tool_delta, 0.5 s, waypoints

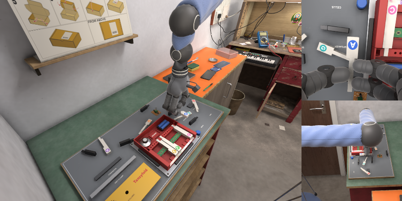R 99 449 515, 1 100 1, -69 1 -72, 2, tips 0 -14 158, 15 10 160, -15 10 160. Camera 524, -3 60 80, 100 4 0

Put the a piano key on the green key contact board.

R558598511499500498498t500502498i500498499m500498499
